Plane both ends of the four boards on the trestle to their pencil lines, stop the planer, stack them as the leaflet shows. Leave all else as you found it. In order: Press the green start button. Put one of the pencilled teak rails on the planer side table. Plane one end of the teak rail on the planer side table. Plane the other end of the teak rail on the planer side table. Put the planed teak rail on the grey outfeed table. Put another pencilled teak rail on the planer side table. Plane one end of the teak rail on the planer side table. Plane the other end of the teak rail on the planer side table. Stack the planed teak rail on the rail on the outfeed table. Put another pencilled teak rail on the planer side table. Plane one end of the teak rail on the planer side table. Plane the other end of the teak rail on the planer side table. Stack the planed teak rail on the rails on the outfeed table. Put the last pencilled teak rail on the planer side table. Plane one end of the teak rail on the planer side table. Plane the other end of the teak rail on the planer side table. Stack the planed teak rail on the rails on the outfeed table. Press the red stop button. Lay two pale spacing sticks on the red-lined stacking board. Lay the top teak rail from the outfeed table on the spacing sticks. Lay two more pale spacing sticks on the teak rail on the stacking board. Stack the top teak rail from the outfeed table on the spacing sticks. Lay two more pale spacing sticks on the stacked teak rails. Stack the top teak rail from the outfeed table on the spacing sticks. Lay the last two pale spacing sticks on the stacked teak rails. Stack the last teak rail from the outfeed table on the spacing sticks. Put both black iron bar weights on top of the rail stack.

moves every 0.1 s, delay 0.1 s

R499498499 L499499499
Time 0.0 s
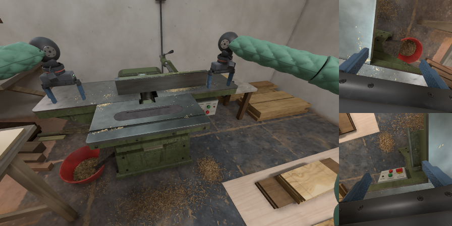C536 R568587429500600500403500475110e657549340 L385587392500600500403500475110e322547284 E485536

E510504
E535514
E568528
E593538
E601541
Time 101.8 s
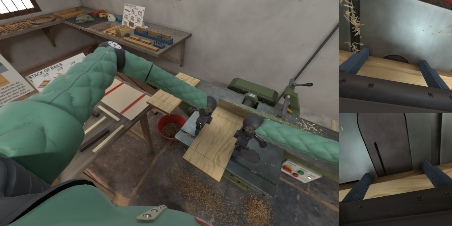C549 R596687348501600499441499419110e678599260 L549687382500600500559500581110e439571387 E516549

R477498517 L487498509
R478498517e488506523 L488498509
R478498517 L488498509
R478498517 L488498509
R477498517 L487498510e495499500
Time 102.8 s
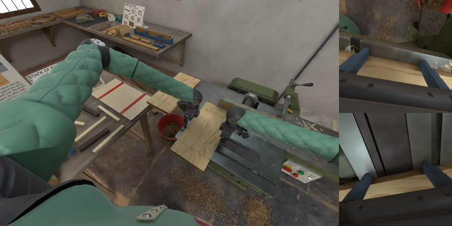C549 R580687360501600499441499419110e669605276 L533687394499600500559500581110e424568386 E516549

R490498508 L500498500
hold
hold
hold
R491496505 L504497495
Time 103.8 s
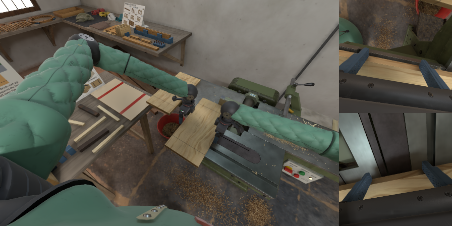C549 R573682363501600498441499419109e664604282 L526681396498600501559500581110e414561383 E516549

R439489540e453509553 L456492528e469500492
R438493543 L456495531e471501491
R440494543 L457496531e474502491
R440493543 L457495532
R445492546 L463494534
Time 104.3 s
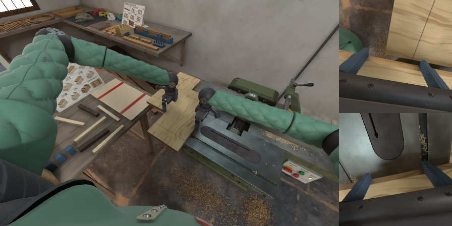C549 R545675382502600498441499419109e644607307 L498674416499600501559500581110e394557378 E516549

R451492550 L469494539
R463492557 L481495546e512509505
R475493563503500502500 L493495551e526511511
R489493566e452490530 L507495555e539516515
R500493565e455488527 L518496554e549520517
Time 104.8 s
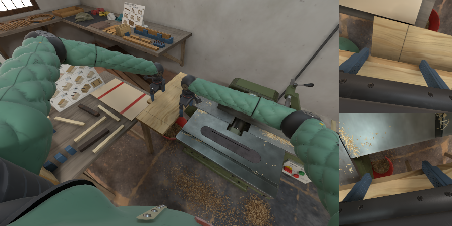C549 R528675406502600498441499419109e620606326 L481675440499600501559500581110e391558376 E516549

R507492565e455488525 L526494555e560523518
R510493562e452490524 L529495552e566527517
R510492559e448489524 L528494549e571529514
R509492556 L528494547e578533511
R504499543 L523502534
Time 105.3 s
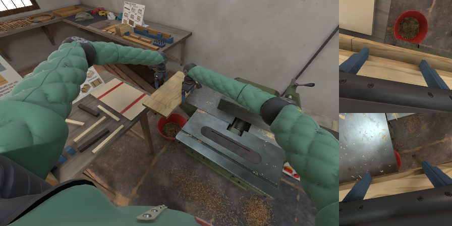C549 R534676438502600498442499419110e602600335 L486675471499600500558501581110e415566382 E516549

R499509525 L518512516
R495510512 L513512502
R493501504 L512503495
R491497502 L511498493
hold
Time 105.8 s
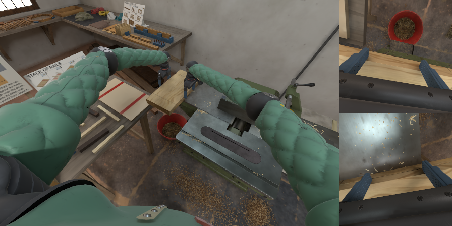C549 R539681453501600498442499419110e590599339 L491681486499600500558501581110e432575383 E516549

hold
hold
hold
hold
hold
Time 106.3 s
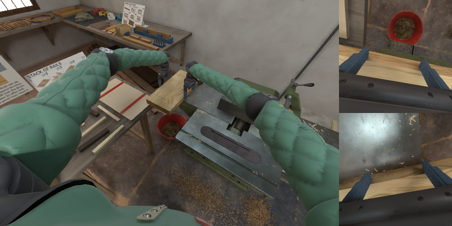C549 R538681454501600498442499419110e589599340 L491681487498600500558501581110e432576383 E516549

hold
hold
hold
hold
R493497501 L509497494
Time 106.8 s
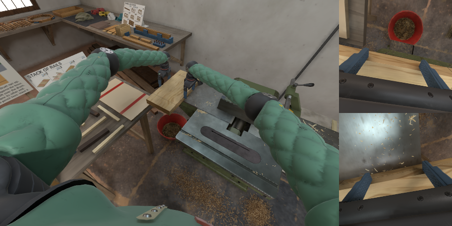C549 R538681454501600498442499419110e589599340 L491681487499600500558501581110e433576384 E516549

R500496496 L502497499
R508494491 L495494504
R510483491 L493484504
R507472492501500500500 L494472499500500500470e510497501
R509464481501496500500 L489463488501500499500e486482501
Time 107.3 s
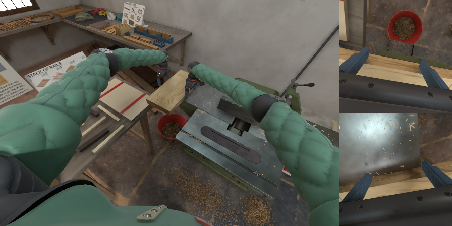C549 R541679452500600500441500419110e595599338 L489679489500600500559500581110e431576383 E516549

R520467466500492499500 L477462475501501498500
R530479452500489498500e549497481 L465473463502501497500
R534494444500487498500e553502474 L459488455502501496500
R537502442500487498500e551505470 L457497453501500496500
R537504442499487498500e547504468 L457498453501500497500
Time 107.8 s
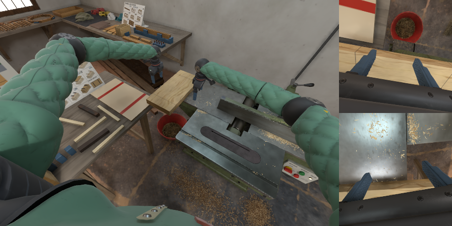C549 R550666436503600502452503412110e623596328 L478666477503600503559496580080e400561379 E516549

R537503442499486498500 L457498453501501497500
R538503440499486498500 L455499452501501496500e447499471
R538502440499486498500 L455498451502501496500e448500468
R538500443499486499500 L457496452502501496500e452501466
R539502442498485499500 L455498452501500496500e454502464
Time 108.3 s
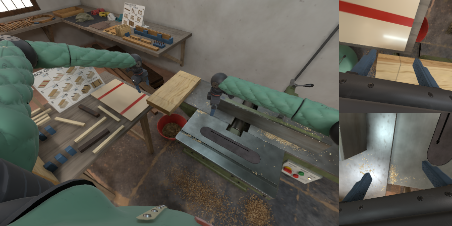C549 R570669405506600504476505403110e652595306 L454666452510599506560489579080e365557362 E516549

R539500444498485500500 L457496454501500497500
R541502442498485500500e537493452 L455498451501501497500
R541498445499485501500e533487451 L457494453501501497500
R542499443498484501500e532486448 L455494452501500498500
R542499443497484501500e529486447 L456492452501500498500
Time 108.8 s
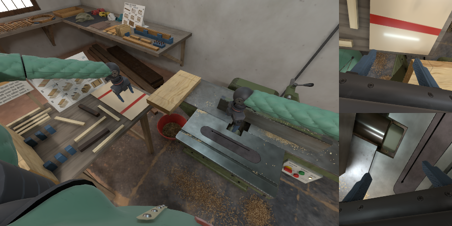C549 R592668373506600505507504400110e674589279 L428663425517598510560482578080e337555337 E516549

R541496446498485502500e525485446 L457490454
R543497445498484502500e524483441 L455490453
R542497446497484502500e520482443 L456488454
R541497448497485502500e516481445 L455487453
R533497458498488502500 L456485454
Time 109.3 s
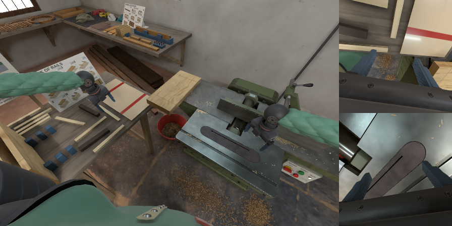C549 R615667344502600502536501407110e689579247 L403658401519598511559479578080e318556305 E516549

R522497471499491501500 L456484454499500501500
R511499485 L456483456498500502500
R504500496 L456482457498500503500e491503441
L457480457498500503500e494503440
L456478456497499503500e497503440
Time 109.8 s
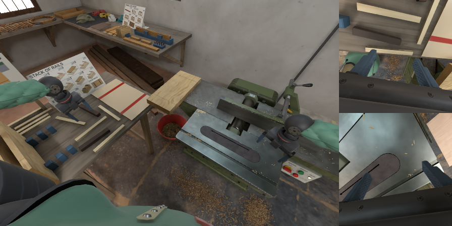C549 R625666332500600501549500413110e693574232 L381651380517598510560481578080e308558269 E516549

L456476455497499504500e500502441
R501499498500500501500 L457475455498499504500e503499443
L457475455497499504500e506498448
L457476457497500504500e508497452
R500499500 L456475458497500505500e509492452
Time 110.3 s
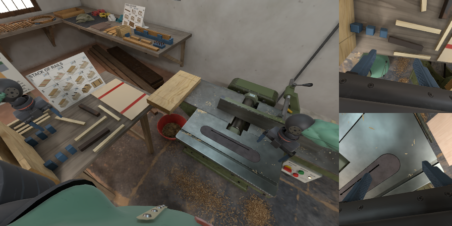C549 R625666332500600500548500412110e693574232 L355638354510599506559489580080e309559234 E516549

L455476456497499505500e511491452
Re500501502 L457474457497499505500e514492455
L458475457497499504500e514492459
L467480466498500503500e511489470
L477487476498500503500e507494481
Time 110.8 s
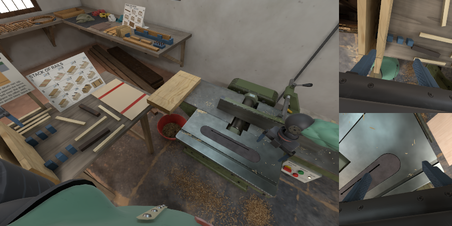C549 R625666332500600500548500412110e693574232 L331625332502600501559498581080e316555207 E516549

L489492489
hold
hold
hold
hold
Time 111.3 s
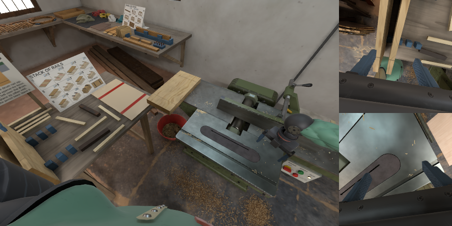C549 R625666333500600500548500412110e693574233 L324622326500600499559501581080e318553201 E516549

hold
R501499497 L502497498
R502499497 L502497498
hold
hold
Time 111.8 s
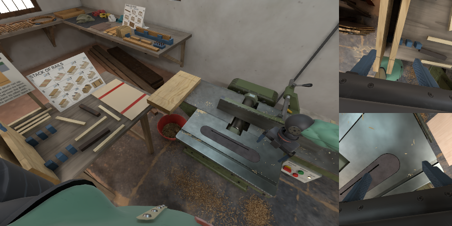C549 R625666332500600500548500412110e693574232 L325622326500600499559501581080e318553201 E516549

hold
hold
hold
hold
hold
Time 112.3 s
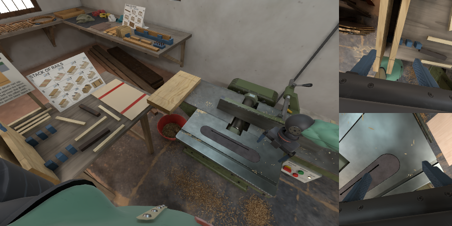C549 R626666332500600500548500412110e693574232 L325622326500600499559501581080e318553201 E516549

hold
hold
L494508504500500500466
L486520510
Re500501501 L475534517e491508523
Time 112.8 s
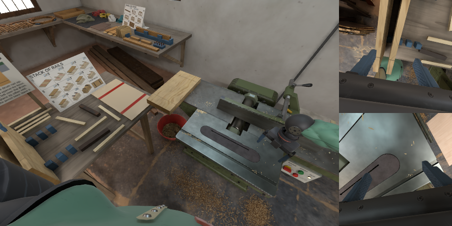C549 R625666332500600500548500412110e693574232 L324623327500600499559501581080e318553202 E516549

Re500500501 L469544522e489512529
L469550522e489511532
L475550517e491510529
L486549509e493509524
Re500502502 L496546502e496507518
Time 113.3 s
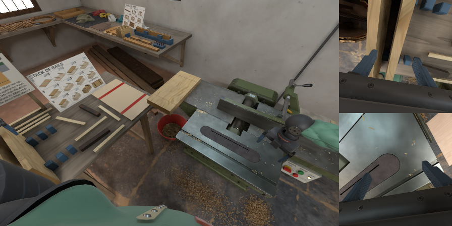C549 R626667332500600500548500412110e693574232 L310648337501600499559501581066e313559216 E516549

L501536498e497507512
L501523498501500501460
L501513498501500500460
L501502499501500500475
L500501498
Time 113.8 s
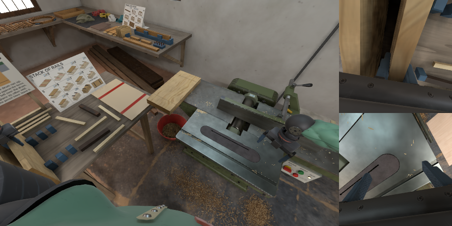C549 R626666332500600500548500412110e693574232 L308664338500600500559500581022e311560222 E516549

hold
hold
hold
hold
L500500499
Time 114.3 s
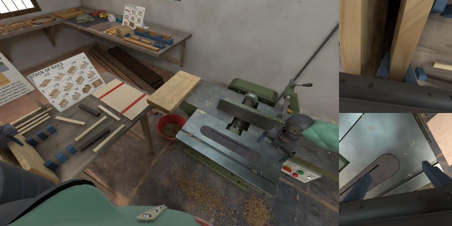C549 R625666332500600500548500412110e693574232 L308664338500600500559500581022e311560222 E516549

L500492499
L500482499
L501462499e502494492
L502447499e503494488
Re499503502 L502437498e503494488
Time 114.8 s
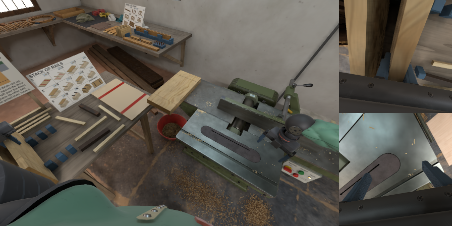C549 R626666331500600500548500413110e694574231 L309659337501600499559501581022e313559219 E516549

L502440498e503495491
L500454500e501494497
Re499500506 L499471501e499498499
L499483500
hold
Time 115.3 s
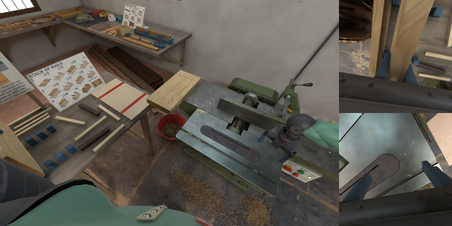C549 R626666332499600500548500412110e693574231 L309634338500600499559500581022e313556214 E516549

hold
hold
hold
hold
L502494499
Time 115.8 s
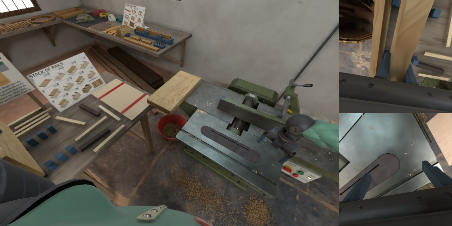C549 R626666332500600500548500412110e693574231 L309634337500600500559500581022e314556213 E516549

hold
hold
hold
hold
L501493499
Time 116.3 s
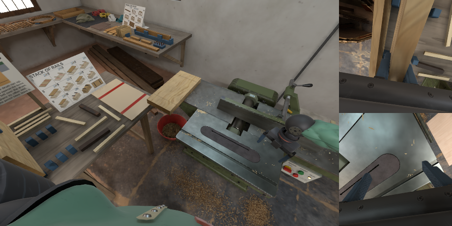C549 R626666332500600500548500412110e693574231 L309634338500600500559500581022e314556213 E516549

hold
L506494504501500500500
L515496512502499499500
Re500500503 L527497525504499497500e494508521
L539498537507499496500e493511527
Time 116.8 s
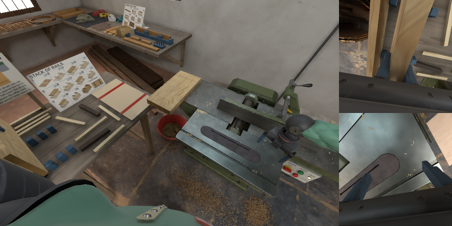C549 R626666332500600500548500412110e693574231 L312634340501600501558499581022e314556215 E516549

L545498543508499496500e492509533
L547498543507499496500e492507537
L546497542507500496500e493507539
L547496543508500496500e494506541
L547497543508499495500e495505544
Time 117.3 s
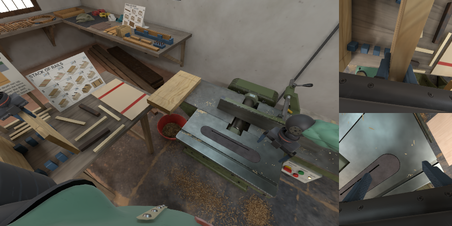C549 R626666331500600500548500412110e693573231 L332636360508599513554485583022e310561231 E516549

L545498542507499495500e496503545
L546497543508500496500e497500547
L546497543508500496500e498497547
L548497542508499495500e500497549
L549496540509499495500e502495549
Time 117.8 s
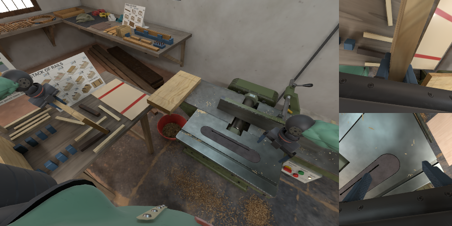C549 R626666331500600500548500412110e693574231 L357639385515595527550469581022e308562255 E516549

L550498536509500495500e504495548
L552498534509500494500e506494549
L555498531509500494500e508492550
L557500525510500494500e510493549
L560499520511501493500
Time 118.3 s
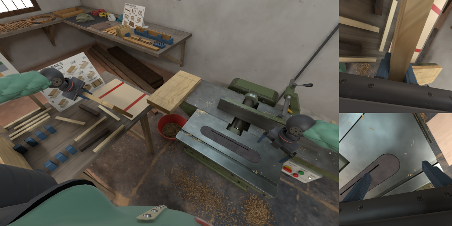C549 R626666331500600500548500412110e693573230 L387642408523587543542451576022e310559279 E516549

L561501513510502493500
L563501507511502493500
L563502498511502493500
L562502490511502493500
L562503483510503493500e517500540
